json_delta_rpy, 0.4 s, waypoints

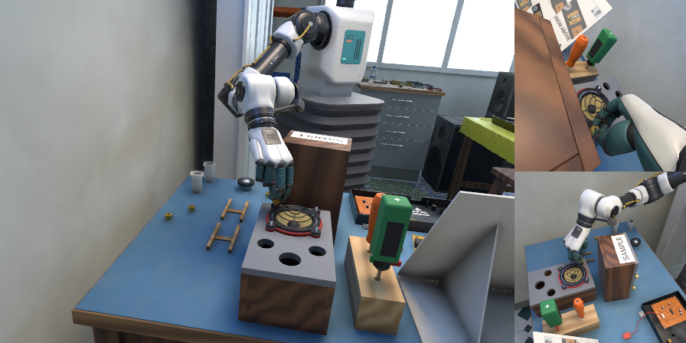R 503 -501 147, 0 0 -100, 100 -1 0, 0, tips 14 45 121, 25 62 125, 6 54 122, -10 41 57, -22 40 53. Base. Camera 1092 -833 456, -84 41 -36, 41 91 7

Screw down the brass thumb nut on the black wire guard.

{"arm": {"position": {"x": -1.0, "y": 2.6, "z": -6.0}, "rotation": {"roll": 0.0, "pitch": -0.1, "yaw": -17.9}, "grip": 0.04, "thumb": {"thumb_x": 1.2, "thumb_y": -5.6, "thumb_z": 2.4}, "index": {"index_x": -1.4, "index_y": -3.2, "index_z": -0.7}, "middle": {"middle_x": 1.0, "middle_y": 4.1, "middle_z": 2.0}, "ring": {"ring_x": 0.0, "ring_y": 1.0, "ring_z": 1.1}, "little": {"little_x": 0.5, "little_y": -0.1, "little_z": -0.1}}, "base": {"forward": -0.5, "left": 0.4, "turn_left": 0.0}}
